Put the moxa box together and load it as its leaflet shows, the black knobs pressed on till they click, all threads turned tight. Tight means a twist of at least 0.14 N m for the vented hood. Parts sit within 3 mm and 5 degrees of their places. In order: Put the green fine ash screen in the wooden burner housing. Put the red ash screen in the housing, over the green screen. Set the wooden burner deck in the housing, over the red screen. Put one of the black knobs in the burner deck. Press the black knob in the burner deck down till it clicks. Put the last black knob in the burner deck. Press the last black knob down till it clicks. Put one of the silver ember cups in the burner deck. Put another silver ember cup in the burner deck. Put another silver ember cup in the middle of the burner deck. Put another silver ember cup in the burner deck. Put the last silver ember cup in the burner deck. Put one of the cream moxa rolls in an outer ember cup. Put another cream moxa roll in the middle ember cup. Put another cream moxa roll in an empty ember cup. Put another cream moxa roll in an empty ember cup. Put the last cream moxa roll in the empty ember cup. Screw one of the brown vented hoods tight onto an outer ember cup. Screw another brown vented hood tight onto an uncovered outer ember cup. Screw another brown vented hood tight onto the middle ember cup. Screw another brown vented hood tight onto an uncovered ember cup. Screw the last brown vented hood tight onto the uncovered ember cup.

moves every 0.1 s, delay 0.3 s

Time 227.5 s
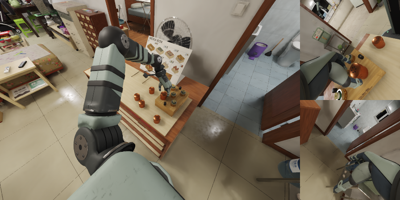C552 R635578207500600500571500570081t513490603i518589604m503590605r489590602e570501215 L524616360500600500413500549037t512495604i512427606m505464562r492466556e468525331 E543552

L499499499501446500500
L500499499501446500500
L501498499500446499500
L501498499500447499500
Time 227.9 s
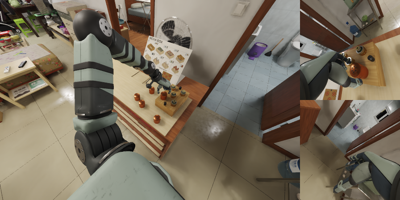C552 R635578207500600500571500570081t513490603i518589604m503590605r489590602e570501215 L523616359500600500401499483037t512495604i512427606m505464562r492466556e464516323 E543552

L501499500500448500500e546491479
L501499499500448500500
L501499499501448499500
L500499500501447499500
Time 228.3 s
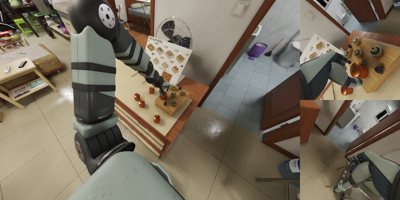C552 R635578207500600500571500570081t513490603i518589604m503590605r489590602e570501215 L523616360500600499441499419037t512495604i512427606m505464562r492466556e478510314 E543552

L500500500500446500500
L500500500499445500500
L499500499500446500500
L499500499500463500500
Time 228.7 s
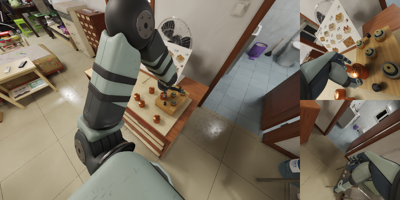C552 R635578207500600500571500570081t513490603i518589604m503590605r489590602e570501216 L523616360500600500521500402037t512495604i512427606m505464562r492466556e498512306 E543552

L499500499500484500500
hold
hold
hold
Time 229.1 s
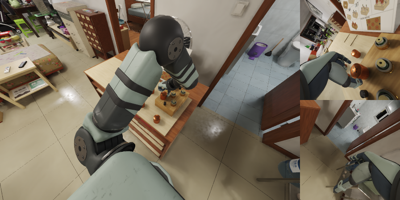C552 R635578207500600500571500570081t513490603i518589604m503590605r489590602e569501215 L523616360499600500568500427037t512495604i512427606m505464562r492466556e507519306 E543552

hold
L499505501t500497500i500501500
L499510501t500495500i500504500
L498510500
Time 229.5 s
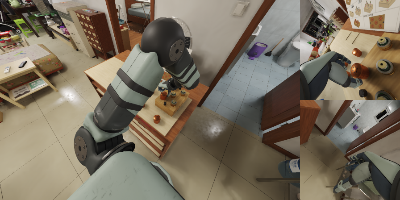C552 R635578207500600500571500570081t513490603i518589604m503590605r489590602e570501215 L523616360499600500568500427037t512495604i512427606m505464562r492466556e507519306 E543552

L498507500500500499500t500495500i500504500
Lt500496500i500504500
Lt500496500i500505500
Lt500501500i500505500
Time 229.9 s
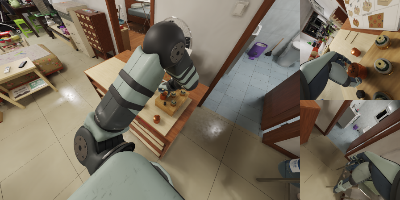C552 R635578207500600500571500570081t513490603i518589604m503590605r489590602e570501215 L523619360499600500568500427031t512490604i512431606m505464562r492466556e508521308 E543552

Li500503500
L499500500t501491499i501510498m500500499r500500499
Lt502480497i503519496m500500497r500500497
Lt502473494i503525493
L499500499500503500500m500500497r500500498
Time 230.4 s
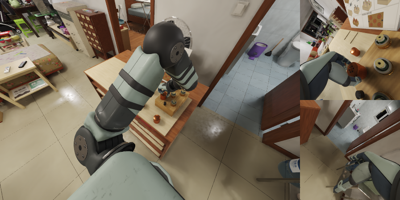C552 R635578207500600500571500570081t513490603i518589604m503590605r489590602e570501215 L523619360500600500568500427025t512488604i512436605m505464562r492466555e508521308 E543552

L499500500500521500500t502474493i503526492m500500497r500500498
L499501500500541500500r500500498
L498501500500551500500m500500497r500500498
L498501500500553500500
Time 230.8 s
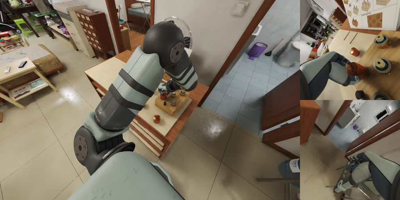C552 R635578207500600500571500570081t513490603i518589604m503590605r489590602e569501215 L523620360500600500559500419024t512486604i512437605m505464558r492466552e506519308 E543552

L499501500500552500500m500500497r500500498
L499501500500551500500
L498501500500550500500
L498501500500551500500m500499499r500499498
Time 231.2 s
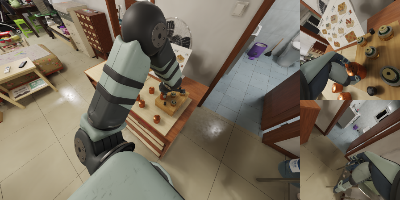C552 R635578207500600500571500570081t513490603i518589604m503590605r489590602e570501216 L524620360500600499489499401023t513486604i512437605m505464555r492466550e493512311 E543552

L498501500500552500500
L498501500500553500500
L498501501500553500500
L498501500500553500500r500499499
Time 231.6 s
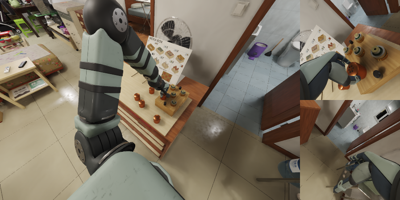C552 R635578207500600500571500570081t513490603i518589604m503590605r489590602e570501215 L524620360500600500425499433024t513486604i512437605m505463553r492465548e472514321 E543552

L498501500500554501500
L498501500500554501500
L498501500500554501500
L498502500500554501500
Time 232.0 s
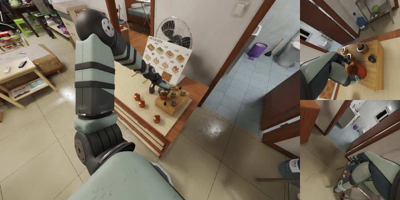C552 R635578207500600500571500570081t513490603i518589604m503590605r489590602e570501215 L524620360500600500400500503024t513486604i512437605m505463553r492464547e466521328 E543552

L498502500500554501500
L498502500500553501500
L498503499500553501500
L498503499500553502500
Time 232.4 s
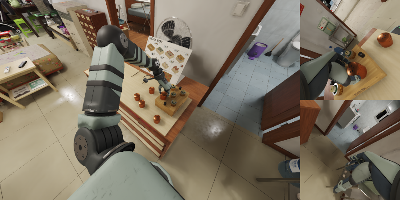C552 R635578207500600500571500570081t513490603i518589604m503590605r489590602e570501215 L524620360501600500438500579024t513486604i512436605m505463553r492464547e474531335 E543552

L498503500500553502500
L498503500500552502500t498475493
L498503500500537502500
hold
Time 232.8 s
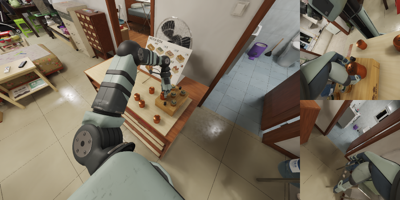C552 R635578207500600500571500570081t513490603i518589604m503590605r489590602e570501215 L524620360501600500500500600024t516486604i511436605m505463553r492464547e486543337 E543552

L497502500500504501500t492476494
Lt490476494
Lt492479495i504523494
Lt496491499i502510499
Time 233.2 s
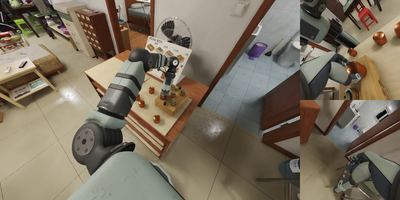C552 R635578207500600500571500570081t513490603i518589604m503590605r489590602e570501216 L524620360501600500531500595023t520485604i511436605m505463553r492464547e492546337 E543552

L498501500t501500500i500499500
hold
Lt500501500
Li500501500
L498498499t499502500i500499500
L498491499t498506500i500495500m500500502r500501502
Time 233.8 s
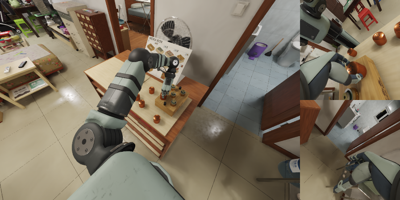C552 R635578207500600500571500570081t513490603i518589604m503590605r489590602e570501215 L524620360501600500531500595026t520487604i511434605m505463553r492464547e492546336 E543552

L498483499t496507500i501492500m500500505r500501504
L497478492501494500500t495505500i501495500r500502505
L494479483500486500500t495502500m500500505r500501505
L490486475500478500500m500501504r500501505
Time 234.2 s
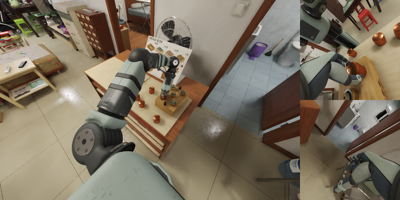C552 R635578207500600500571500570081t513490603i518589604m503590605r489590602e570501215 L524618360500600500532500595031t519490604i511430605m505463554r492465548e491544336 E543552

L487494469500473500500m500501504
L487501465500470500500r500500502
L487506465500470499500t499500500e494468479
L487516465499469499500
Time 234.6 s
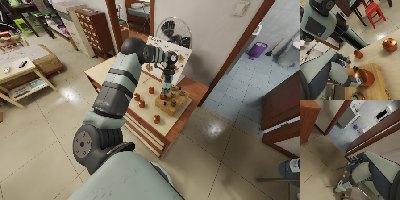C552 R635578207500600500571500570081t513490603i518589604m503590605r489590602e570501215 L521611353500600500509500600036t514494604i512427605m505463561r492467554e487530330 E543552

L486524466499469500500
L487529467500470500500
L488531468500471500500
L490526474500477500500
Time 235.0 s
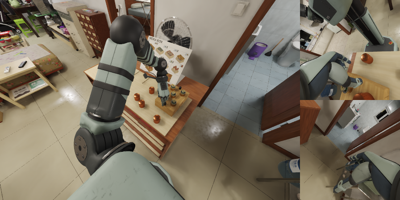C552 R635578207500600500571500570081t513490603i518589604m503590605r489590602e570501215 L516616338500600500465500594036t513494604i512427605m505464562r492466555e486519323 E543552

L492519482500484500500
L495510490500491500500
hold
hold
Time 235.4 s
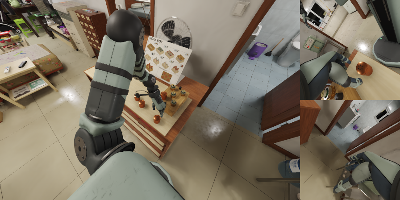C552 R635578207500600500571500570081t513490603i518589604m503590605r489590602e570501215 L512627327499600500433500575036t513494604i512427605m505464562r492466555e485519322 E543552

hold
L500500499
hold
L501506499
L503513500
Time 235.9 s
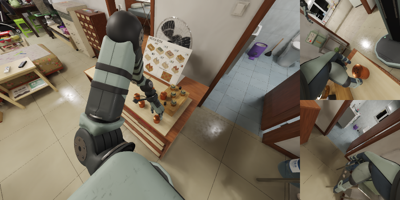C552 R635578207500600500571500570081t513490603i518589604m503590605r489590602e570501215 L511629325499600500429500571036t513494604i512427605m505464562r492466555e485519323 E543552

L503516500
L501516499
L499511499501500499500
hold
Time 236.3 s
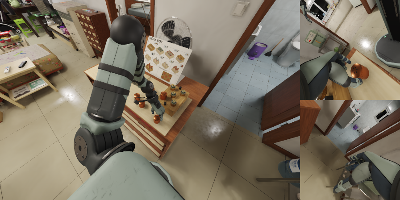C552 R635578207500600500571500570081t513490603i518589604m503590605r489590602e570501215 L512634325499600500430500571036t513494604i512427605m505464562r492466555e487523325 E543552

hold
hold
hold
hold
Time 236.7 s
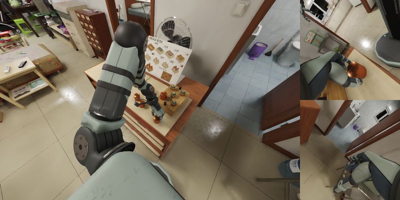C552 R635578207500600500571500570081t513490603i518589604m503590605r489590602e570501215 L512637325500600500430500571036t513494604i512427605m505464562r492466555e487525327 E543552

hold
L500499499
hold
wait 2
Lt500496500i501503500
